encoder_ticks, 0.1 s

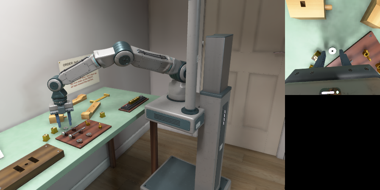R joints -69 64 -30 59 30 64 72, 440 553 33, 0 -1 -100, -52 -85 1, 43. Torso joints 491. Base. Camera -496 1050 545, 59 -73 -35, -79 -62 -4
1259,2773,1705,2721,2387,2780,2870,43,491,0,0,2048

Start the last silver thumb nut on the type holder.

1261,2787,1711,2722,2390,2764,2869,43,491,0,0,2048
